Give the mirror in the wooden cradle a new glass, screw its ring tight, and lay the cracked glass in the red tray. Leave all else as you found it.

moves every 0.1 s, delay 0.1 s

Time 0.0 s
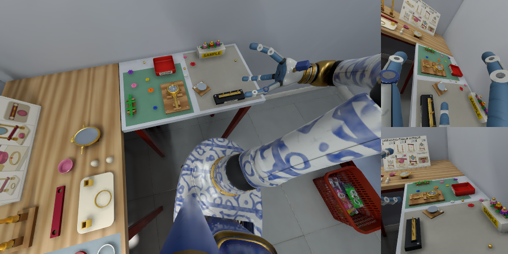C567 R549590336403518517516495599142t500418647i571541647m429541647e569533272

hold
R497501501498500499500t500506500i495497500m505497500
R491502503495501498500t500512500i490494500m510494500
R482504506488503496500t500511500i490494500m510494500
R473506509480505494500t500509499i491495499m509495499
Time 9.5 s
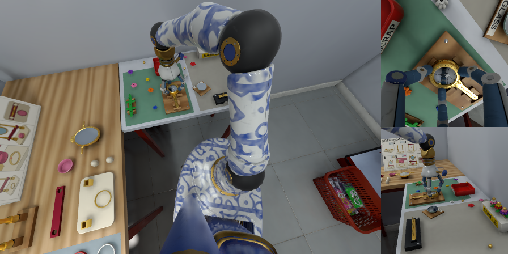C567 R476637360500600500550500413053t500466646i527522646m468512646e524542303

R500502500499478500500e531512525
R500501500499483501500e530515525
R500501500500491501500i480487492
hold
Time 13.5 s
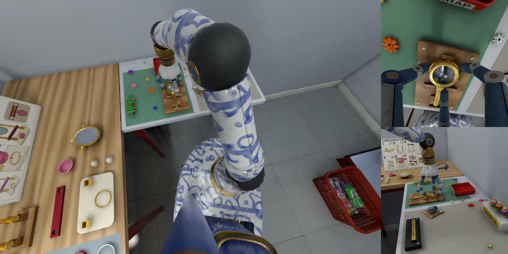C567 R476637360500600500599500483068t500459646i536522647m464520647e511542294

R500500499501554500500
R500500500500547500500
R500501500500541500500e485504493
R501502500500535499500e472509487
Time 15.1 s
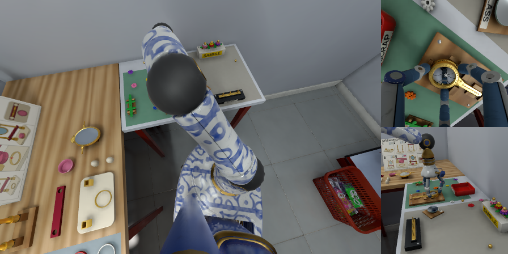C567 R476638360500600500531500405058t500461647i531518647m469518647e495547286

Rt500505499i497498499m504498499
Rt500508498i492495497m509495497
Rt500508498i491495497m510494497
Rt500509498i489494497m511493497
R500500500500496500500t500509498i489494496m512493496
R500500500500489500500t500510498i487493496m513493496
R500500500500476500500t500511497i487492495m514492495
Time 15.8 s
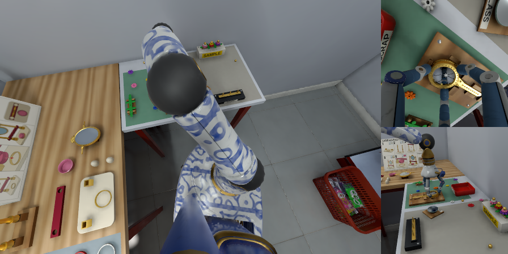C567 R476638360500600500533500406054t500464647i529517647m470517646e495547286

R500500500499462500500t500512497i486491495m515492495
R500500500499453500500t500513496i485491494m516491494
R500500500499447500500i483490494m517490494
R500500500499445500500t500514496i482490493m518489493
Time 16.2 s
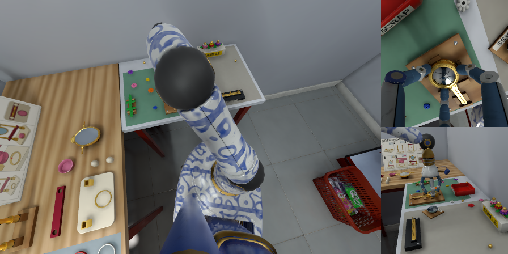C567 R476638360500600500582500442053t500464646i529517646m471517646e500545288

R500500500499446501500t500515496i481489493m519489493
R500500500500445501500t500516495i480488492m521488492
R500500500500445500500
R500501500499445500500i479487491m522488491e508499504
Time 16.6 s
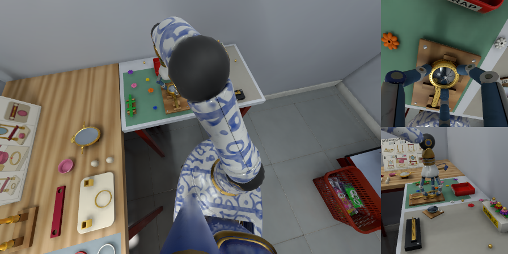C567 R476638360500600500598500521053t500465646i529517646m471517646e505543291

R500501500499445500500
R500501500499444500500
R500501500499445500500
R500501499499445500500t500516495i479489492
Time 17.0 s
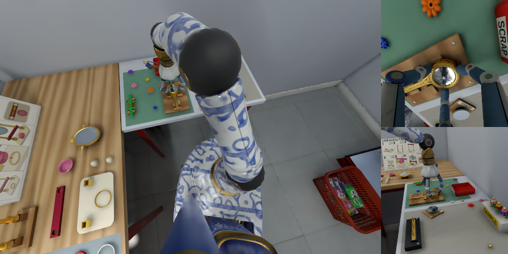C567 R476637360500600501559499581053t500465646i529517646m471518646e508542292

R500501499499445500500
R501501500498445500500
R501501500498446500500
R501501500499445500500
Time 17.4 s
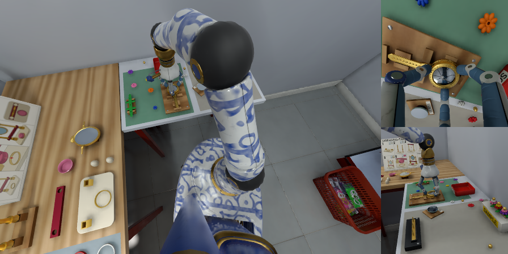C567 R476637360500600500481500598053t500465646i529517646m471517646e512541295

R501501500499445500500
R501501500499445500500e505500504
R500501500499445500500
R500501500500446499500
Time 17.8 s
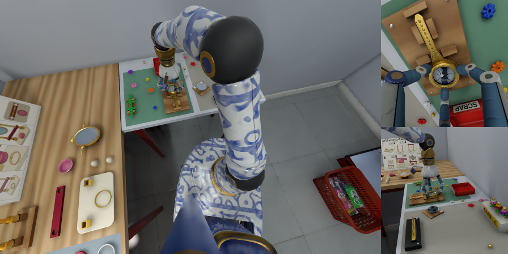C567 R476637360499600500410499543053t500465646i529517646m471517646e517541298

R501501500500446499500
R501501500499445500500
R500501501499445500500
R500501501499445499500
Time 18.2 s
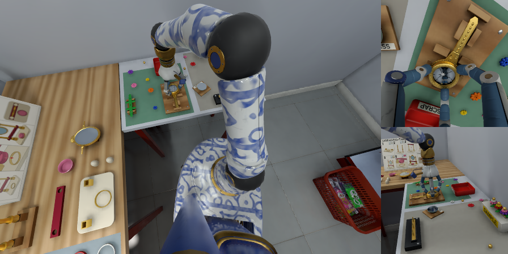C567 R476637360499600500404499472053t500465646i529517646m471517646e520541299

R500501500500445499500
R500501500500445500500
R500501500499445500500
R500501500499446500500
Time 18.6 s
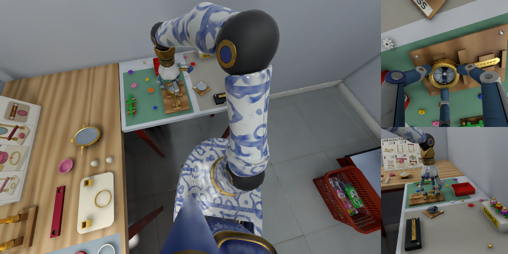C567 R476637360500600500465500406053t500465646i529517646m471518646e524542303

R500501500500445500500
R500501500500446500500e506502505
R500502500499449500500
R500502500499458500500e518507515
